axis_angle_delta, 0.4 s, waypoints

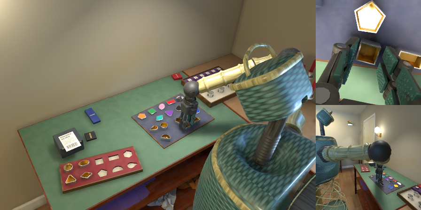R 607 -357 57, 0 0 -100, -19 -98 0, 42. Camera -117 576 1156, 55 -53 -65, -67 -75 4

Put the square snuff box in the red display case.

position: 0.0 0.0 -1.8; rotation: 0.76 -0.63 -0.17 0.1
